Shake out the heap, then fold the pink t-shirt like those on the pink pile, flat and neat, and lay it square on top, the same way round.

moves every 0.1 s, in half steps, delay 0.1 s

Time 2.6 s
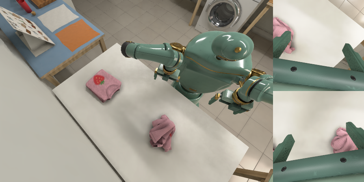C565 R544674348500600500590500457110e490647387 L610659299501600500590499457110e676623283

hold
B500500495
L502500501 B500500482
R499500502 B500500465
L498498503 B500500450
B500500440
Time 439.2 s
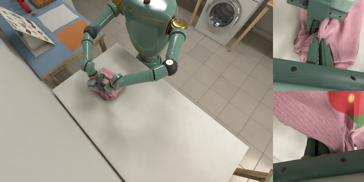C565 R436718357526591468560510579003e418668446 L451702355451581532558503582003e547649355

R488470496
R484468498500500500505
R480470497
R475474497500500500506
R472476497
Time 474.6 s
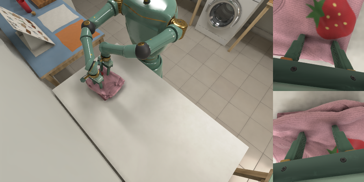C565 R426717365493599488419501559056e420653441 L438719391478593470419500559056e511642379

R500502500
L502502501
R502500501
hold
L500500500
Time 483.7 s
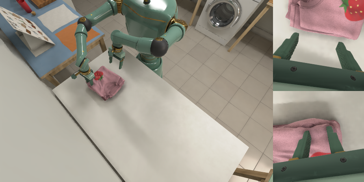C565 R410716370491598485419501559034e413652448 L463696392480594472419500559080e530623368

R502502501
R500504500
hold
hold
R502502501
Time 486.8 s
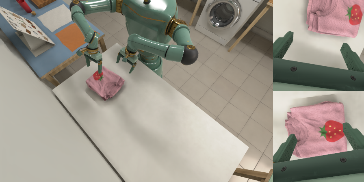C565 R431679380481592465419506558106e406631462 L484681376464592487423479560107e570625356

R548454546496500505504 L558462449501500498503e578492508
R543462539496500505500 L548470456
R533474529498500503500 L534478468
R516486515 L518488483498500499500
hold
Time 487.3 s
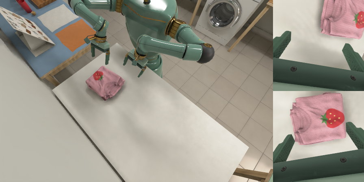C565 R441670389478590462418504558110e407624464 L495674366464593488423478560110e585624358

hold
R502500501
hold
hold
hold
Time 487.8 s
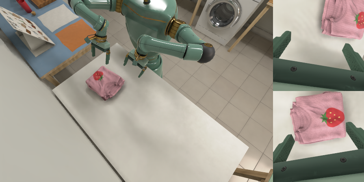C565 R441670389478590462418504558110e407624464 L495674366465593487423479560110e585624358

hold
hold
hold
hold
hold
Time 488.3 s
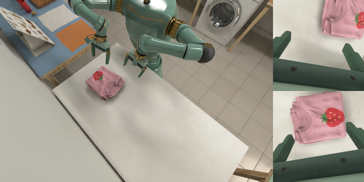C565 R441670389478590462418504558110e407624464 L495674366465593487423479560110e585624358

hold
hold
hold
hold
hold
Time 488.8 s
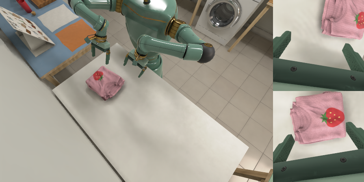C565 R441670389478590462418504558110e407624464 L495674366465593487423479560110e585624358

done
